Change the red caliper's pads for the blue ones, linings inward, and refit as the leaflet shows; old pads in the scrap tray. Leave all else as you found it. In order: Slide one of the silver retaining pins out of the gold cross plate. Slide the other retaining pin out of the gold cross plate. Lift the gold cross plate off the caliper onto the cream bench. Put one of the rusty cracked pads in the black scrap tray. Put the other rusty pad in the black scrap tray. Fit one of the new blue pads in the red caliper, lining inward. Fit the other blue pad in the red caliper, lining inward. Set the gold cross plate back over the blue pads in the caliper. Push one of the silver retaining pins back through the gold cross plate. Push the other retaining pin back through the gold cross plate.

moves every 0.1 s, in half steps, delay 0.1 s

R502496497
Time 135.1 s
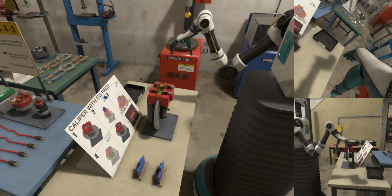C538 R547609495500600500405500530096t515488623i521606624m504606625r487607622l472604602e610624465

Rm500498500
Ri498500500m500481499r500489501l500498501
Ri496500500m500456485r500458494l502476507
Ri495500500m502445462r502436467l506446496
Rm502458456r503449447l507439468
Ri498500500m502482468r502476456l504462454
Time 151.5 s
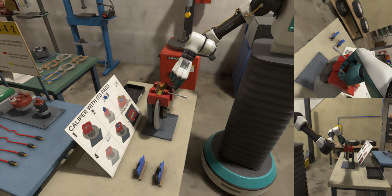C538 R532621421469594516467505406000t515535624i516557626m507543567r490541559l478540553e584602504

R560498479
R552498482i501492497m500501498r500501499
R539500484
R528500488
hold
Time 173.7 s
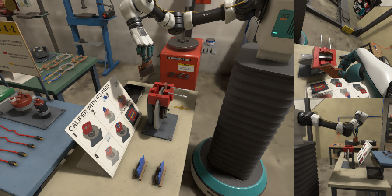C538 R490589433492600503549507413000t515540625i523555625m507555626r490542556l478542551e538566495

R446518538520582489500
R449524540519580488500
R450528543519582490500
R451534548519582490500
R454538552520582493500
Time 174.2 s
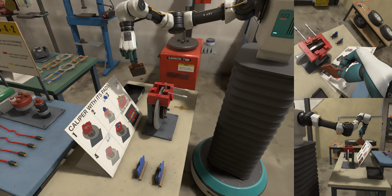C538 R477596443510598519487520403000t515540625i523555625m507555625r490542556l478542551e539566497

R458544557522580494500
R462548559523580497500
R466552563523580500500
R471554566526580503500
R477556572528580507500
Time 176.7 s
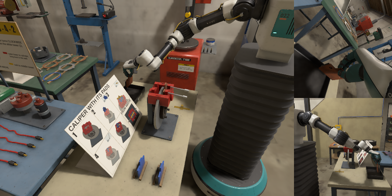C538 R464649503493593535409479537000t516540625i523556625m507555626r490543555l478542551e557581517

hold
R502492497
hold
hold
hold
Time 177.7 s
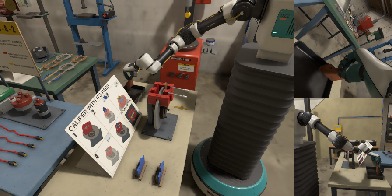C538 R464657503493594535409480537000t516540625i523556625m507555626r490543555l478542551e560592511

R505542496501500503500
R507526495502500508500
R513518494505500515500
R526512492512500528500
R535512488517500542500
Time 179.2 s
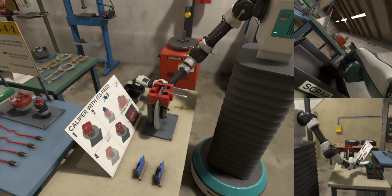C538 R473669499452571551431433528000t515540625i524556625m507555626r490543555l478542551e576612499

Rt500498500i500502500m500502500
Rt500496500i500505500m500504500
Rt500491499i500510499m500510499r500499502l500499501
Rt500490499i500507500m500508500r500498506l501497503
Rt500492499i500503500r500499504l500499504
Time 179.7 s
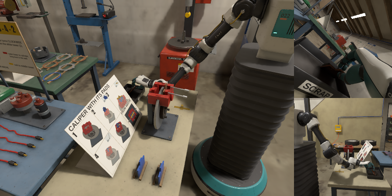C538 R473669499452571551431433528018t515530625i524564625m507563625r490542558l478541552e576612499

Rt500495499r500497504l500499503
R507488495m499500500r500499505l500499505
R517474491t500501500
R526456487499500497500l501499504
R529438486499500495500t500504500r500500502
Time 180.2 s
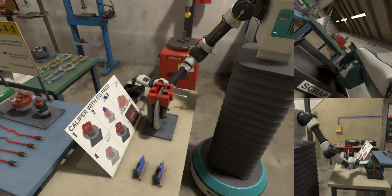C538 R475666498452571551431433528023t515526624i524564626m506564625r490540565l478539558e578611503

R521420491495500488500t500504500
R511400497491500479500
R499396497491500472500
R494408494494500471500
R484422484500498463500
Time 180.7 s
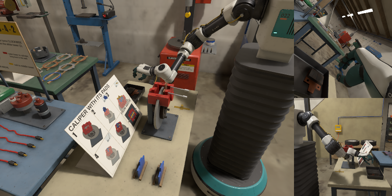C538 R478646497464581546421447532019t515530624i524564626m506564625r490540566l479539559e568591521

R472434468507496451500
R468442452511490441500
R476450442507484435500
R489458436503478435500
R502460428496470431500
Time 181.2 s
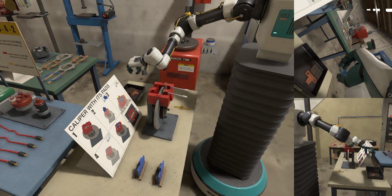C538 R473634487498587549403486521019t515530624i524564626m506564625r490540566l479539559e553574517

R514464420491462432500
R519460414486452436500
R524462410484446440500
R528458412483440446500
R531456414481436452500
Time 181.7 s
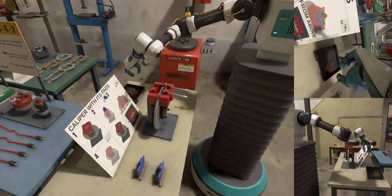C538 R479626467525586545409536482019t515530624i524564626m506564625r490540566l479539559e547578506

R533452422481432461500
R534452425481430466500
R534452432479426472500
R534452437479426476500
R535452444479424481500
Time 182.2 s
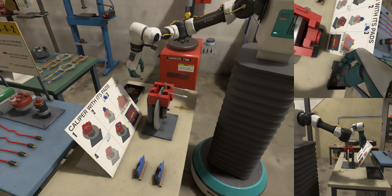C538 R486615450522586546447550432019t515530624i524564626m506564625r490540566l479539559e544577500

R535454447478424483500
R535458451477422487500
R536462454476422489500
R537466459476422493500
R539468460475422495500
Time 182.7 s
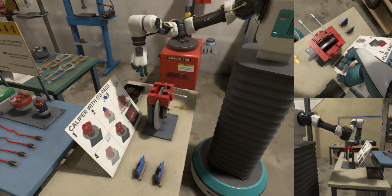C538 R493607438504593538504538407019t515530624i524564626m506564625r490540566l479539559e541575496

R540472463473424498500
R542476464472424500500
R544482468469424501500
R548488468469426501500
R553494468467426502500
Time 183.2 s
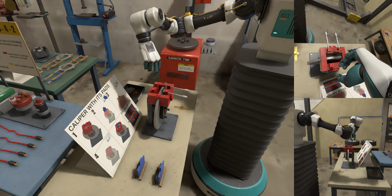C538 R502602429487598512560517422019t515530624i524564626m506564625r490540566l479539559e541572498

R555498469464428502500
R559504469462430501500
R559510474463436500500
R549522480472452500500
R533534487479468500500
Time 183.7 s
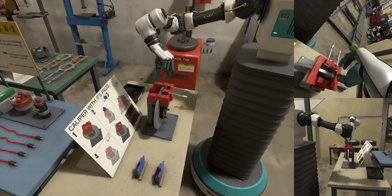C538 R515604421488597477592502460019t515530624i524564626m506564625r490540566l479539559e542569502

R518542492
R506546497
R503542499
R501532498
R503518499
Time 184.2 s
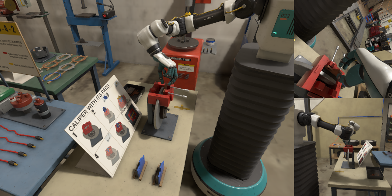C538 R517614420490596472594500466019t515530624i524564626m506564625r490540566l479539559e544574502

hold
hold
hold
Rt500504500i500494500m500495500
hold
Ri500494500m500495500
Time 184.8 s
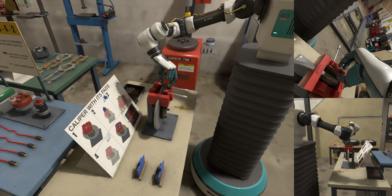C538 R517615420490596472594500466013t515532624i524559626m506561626r490540566l479539559e544575502

Rt500504501i500494500m500494500
Ri500494500m500495500
Rt500504500i500494500m500494500
Rt500507499m500494499
Rt500506498i499497498m500498499
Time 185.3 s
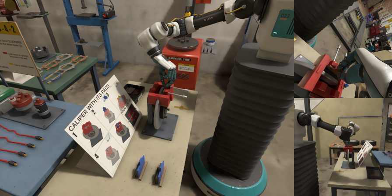C538 R517615420490596472594500466002t515536625i524553627m506553626r490540566l479539559e544575502

Rt500511496i498494497m500497497r500501498l500501498
Rt501516494i498492496m500495496r500500497l501500497
Rl501500497
Rr500500497l501501497
Rr500500497l501500497
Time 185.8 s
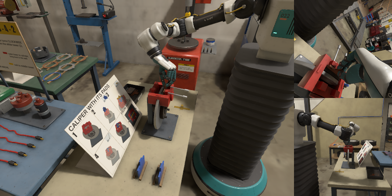C538 R517616420490596472594500466000t515538624i524553626m507553625r490540563l479539556e544575502

Rl500500498
Rr500500497l500500498
hold
hold
Rt502514495r499501498l500501498
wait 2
R502486501r500501499l500501499
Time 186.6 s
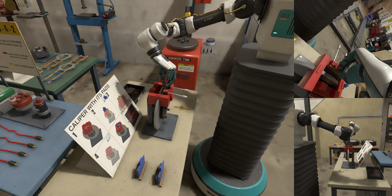C538 R517616420490596472594500466000t516538624i524553626m507553625r490541557l479540552e544575502

R502474501
R500454500
R502440501i497491497r500501499l500501500
R502426501
R503418499
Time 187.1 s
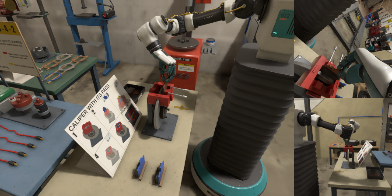C538 R516606421490596472594500466000t516538624i524553626m507553625r490542556l478542551e542569503

R503418499
R503420499
R496432502
R487444506502504501500
R462458515505514499500
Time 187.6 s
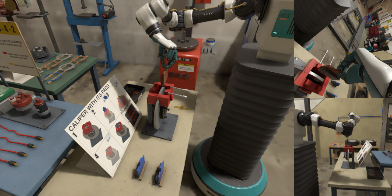C538 R516591421490596472594500466000t516538624i524552626m507553625r490542556l478542551e540565501

R438468524511526497500
R416482534518546497500
R407494541525562496500
R407506546530574496500
R415514543527576497500
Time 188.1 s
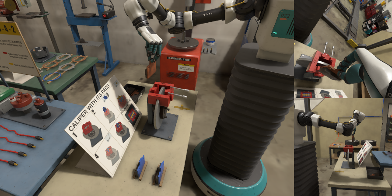C538 R496587430487599492574505433000t516538624i524552626m507553625r490542556l478542551e538566495

R421520545526578499500
R425522547525580501500
R428526549524582502500
R432528551522582506500
R432534553518582508500i498491496m499496498r500501500
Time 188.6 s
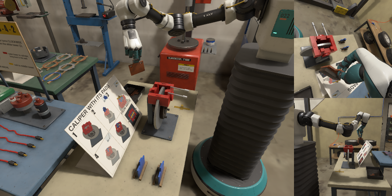C538 R480593440491598517527519405000t516537624i524552626m507553624r490542556l478542551e538568493

R435534557517582510500
R437536558514580512500
R440538560512580516500
R440542565509582521500
R442544568507580525500
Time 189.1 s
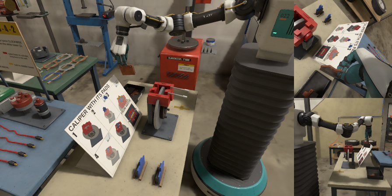C538 R463603456501595532456529415000t515537624i524552626m506553624r490543556l478542551e540569498

R447546571505578528500
R452550572503576532500
R457554570500570537500
R467556566496562539500
R477560560493552540500
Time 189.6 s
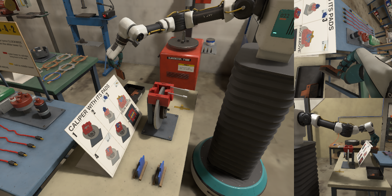C538 R451617472497595532411512456000t515537624i524552626m506554625r490543556l478542551e544566509

R487566555491544539500
R505578544489534535500
R519592539488530532500
R535596523489520526500
R543594509492514518500
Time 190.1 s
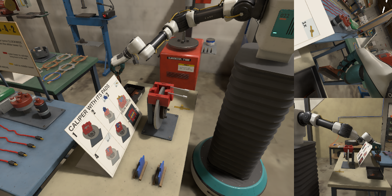C538 R450637482480594527403484484000t515538624i524552625m506554625r490543556l478542551e551573515

R542572499496506511500
R534548494
R519522495
hold
hold
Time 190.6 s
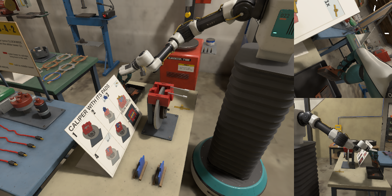C538 R457649482476594526403479487000t515538624i524552625m506554625r490543556l478542551e557584515

hold
hold
R503510499
R503530499
R503552499
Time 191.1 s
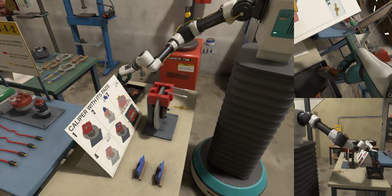C538 R456651482477594526403479487000t515538624i524552625m506554625r490543556l478542551e558588513

R502558497
R502554497
R504542498501500503500
R507526500500500507500
R513516501498500515500
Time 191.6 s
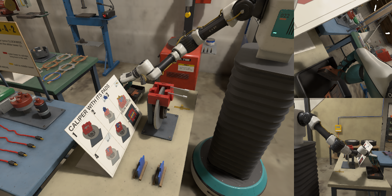C538 R456663482475593526403478487000t515538624i524552625m506554625r490543556l478542551e562599505

R523510504497500526500
R532510505496500535500
R536514505493500540500
R536520505492500542500
R535524504492500542500
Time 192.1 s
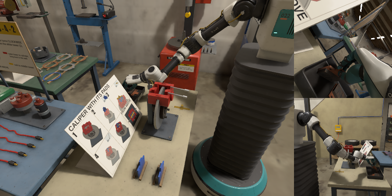C538 R462665483451584523413452488000t514538624i524552626m506555625r490543556l478542551e570602510

R530526504494500538500t504513496i497491496m500494498
R525528501494500534500
R516520500496500523500
R508510498
Rt505515495m499496499
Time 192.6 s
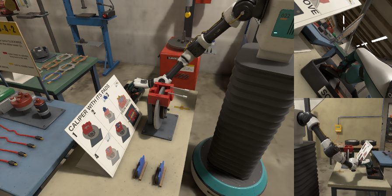C538 R466669483433571521426433490001t515537625i523552625m506553625r490543556l478542551e574607507

hold
hold
R501498498t503510497i499494498m500498499
Rt501502499i500499499m500499499
Rt500498500i500502500m500502500
Rt500497500i500504500m500504500
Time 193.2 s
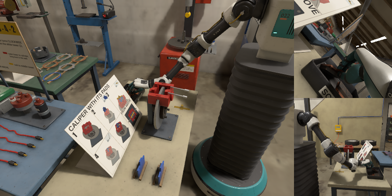C538 R466669483433571520426433490001t515536625i523552625m506553625r490543556l478542551e574607507

Rt500495500i501508500m500508500r500500501l500500501
Rt500491499i500512500m500511500r500498503l501498503
Rt500491499i500509500r500497504l501497504
Rm501505500r500498507l500499504
Rl500499502
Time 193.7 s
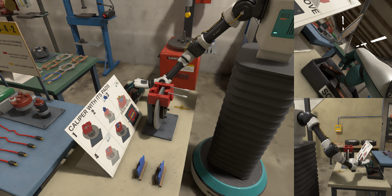C538 R466670484433571520426433490025t515524624i524565625m506565625r490541560l479540554e574607507

Rr500500504l500500502
R505490499t501501500r500500502l500500502
R516476500t501502500r500500502l500500502
R525460501t501503500
R530442504502498497500t500504500l500500501
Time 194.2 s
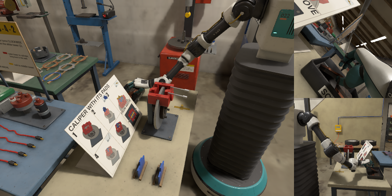C538 R467667484433571520426433491027t515523624i524565625m507565625r490540566l478540558e576605511

R526428503502500492500t500504500l501500501
R515414502503500483500t499504500
R504406498502500476500
R498420496505500475500l500499501
R495446497506502482500
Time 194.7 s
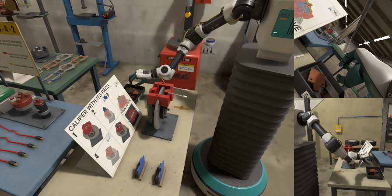C538 R472650485441578521419442489022t515528624i524565625m507566625r490540566l479540559e567582526

R493460500504504489500l500500501
R492462502502504492500
R480462502505510491500e415382456
R460460509511520488500e435422453
R447454516514528483500e468474468
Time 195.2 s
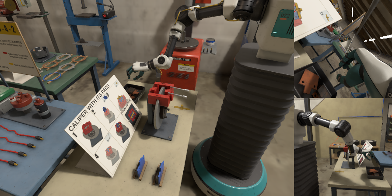C538 R470642485449582524414450490022t515529624i524565625m507566625r490540566l479539560e553561523

R447452516518528473500e473482471
R458454508517520466500e477482473
R471456495517510459500e479486476
R481458489513502457500e484486479
R491458483510492459500e494512490
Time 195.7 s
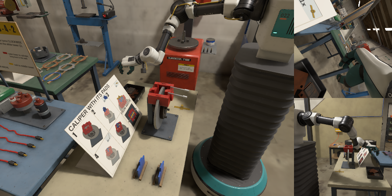C538 R459633488477587543403474501022t515529624i524565625m507566625r490540566l479539560e546555515

R497462482508486463500e504526498
R502466480504484465500e505536499
R506470478501480466500e496520491
R510474475499476465500e494504490
R513476473497472466500e483454486
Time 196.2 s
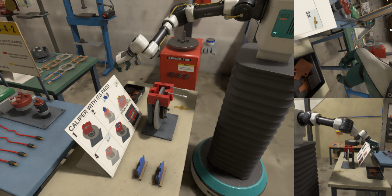C538 R459626483499589545401504488022t515529624i524565625m507566625r490540566l479539560e545559514

R515476474496470467500e484452488
R517478471493466468500e487460490
R521484468488462468500e496494495
R522488466486456469500e502518497
R527496460480446470500e500526496
